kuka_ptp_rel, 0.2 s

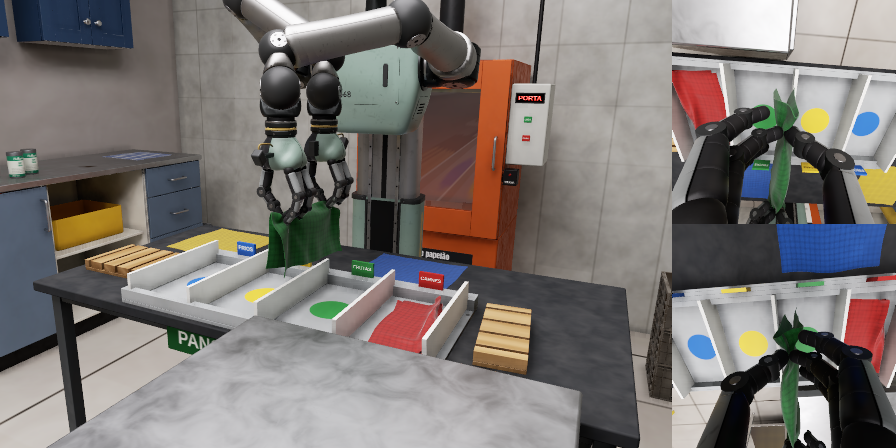R joints 117 0 -122 101 -54 21 102, 468 35 223, 0 0 -100, 5 100 0, 0, tips 0 -4 144, 23 25 147, 0 14 145, -23 25 146. L joints 104 -2 -122 55 -71 30 -125, 648 30 228, 0 0 -100, -6 -100 0, 0, tips 0 9 144, 23 -25 147, 0 -8 145, -23 -25 146. Torso joints 818. Base. Camera 1519 520 460, -89 -38 -25, -40 92 1

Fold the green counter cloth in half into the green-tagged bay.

R: PTP_REL {A1 0.03, A2 -0.05, A3 0.05, A4 0.04, A5 -0.03, A6 -0.02, A7 0.09}
R: GRIP(0.1)
L: PTP_REL {A1 0.06, A2 0.17, A3 0.11, A4 0.28, A5 0.01, A6 -0.14, A7 0.10}
